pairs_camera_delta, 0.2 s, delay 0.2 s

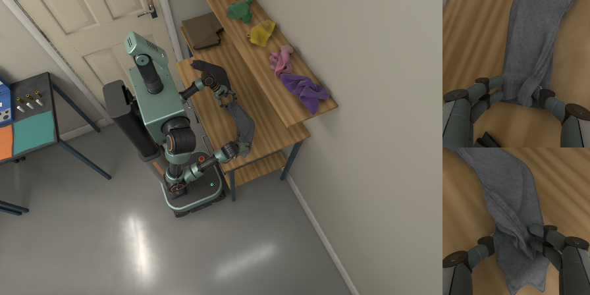R 118 -24 1476, 32 -16 93, 94 17 -29, 38, tips 0 -29 145, 12 27 146, -12 27 147. L 62 -280 1603, 60 49 63, -70 71 11, 38, tips 0 29 145, 12 -27 146, -12 -26 146. Base. Camera 2148, -6 -44 -90

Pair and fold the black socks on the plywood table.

R: position x=-1 y=-3 z=-7 grip=+1 thumb thumb_x=+0 thumb_y=+0 thumb_z=+0 index index_x=+0 index_y=+1 index_z=+0 middle middle_x=+0 middle_y=+1 middle_z=+0 | L: position x=-1 y=-3 z=-7 grip=+1 thumb thumb_x=+0 thumb_y=+0 thumb_z=+0 index index_x=+0 index_y=-1 index_z=+0 middle middle_x=+0 middle_y=-1 middle_z=+0 | base forward=+0 left=+0 turn_left=+0.0
